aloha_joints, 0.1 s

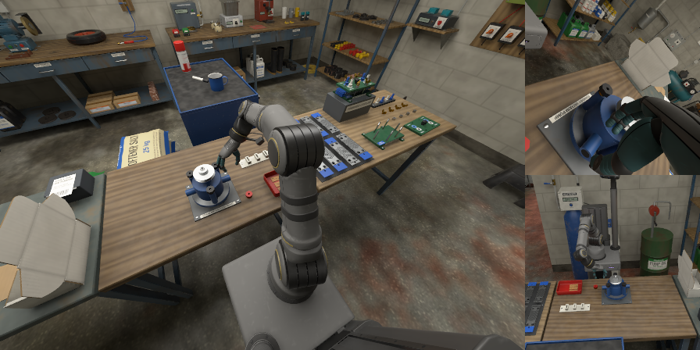R joints 18 26 11 88 32 78 -115, 472 31 152, 1 0 -100, -12 99 0, 40, tips 13 13 104, 20 66 105, 5 66 105. Torso joints 513. Base. Camera 8 125 659, 56 -28 -78, -45 -89 0
[0.314, 0.453, 0.189, 1.542, 0.557, 1.364, -2.010, 0.50, 0.013, 0.013, 0.104, 0.020, 0.066, 0.105, 0.005, 0.066, 0.105, 0.513, 0.000, 0.000, 0.000]

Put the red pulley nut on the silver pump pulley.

[0.373, 0.470, 0.198, 1.687, 0.432, 1.410, -2.348, 0.50, 0.013, 0.013, 0.104, 0.020, 0.066, 0.105, 0.005, 0.066, 0.105, 0.513, 0.000, 0.000, 0.000]
